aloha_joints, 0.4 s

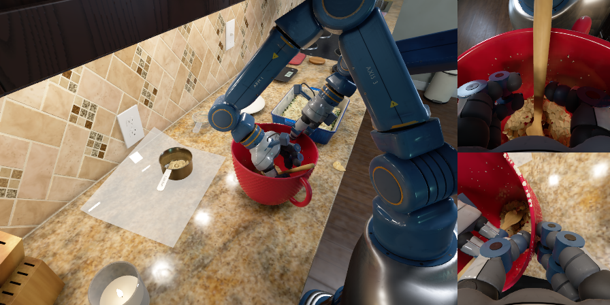R joints -69 65 0 71 25 49 65, 165 430 1058, -31 41 -86, 92 -9 -38, 1, tips 0 -13 116, 15 11 120, -15 11 121. L joints 44 20 -58 117 19 86 -118, 47 405 1026, 18 -76 -62, -97 -5 -22, 25, tips 0 25 108, 16 -23 109, -15 -23 109. Torso joints 213. Camera -435 306 1491, 65 37 -66, 50 -86 1
[0.770, 0.357, -1.016, 2.044, 0.338, 1.496, -2.065, 0.22, 0.000, 0.025, 0.108, 0.016, -0.023, 0.109, -0.015, -0.023, 0.109, -1.196, 1.130, 0.001, 1.233, 0.439, 0.864, 1.128, 0.01, 0.000, -0.013, 0.116, 0.015, 0.011, 0.120, -0.015, 0.011, 0.121, 0.213]

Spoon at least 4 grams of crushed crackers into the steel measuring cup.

[0.591, 0.334, -1.029, 2.051, 0.141, 1.415, -1.918, 0.22, 0.000, 0.024, 0.108, 0.016, -0.023, 0.109, -0.015, -0.024, 0.109, -1.194, 1.131, 0.002, 1.233, 0.440, 0.864, 1.126, 0.00, 0.000, -0.007, 0.113, 0.015, 0.007, 0.118, -0.015, 0.008, 0.119, 0.213]
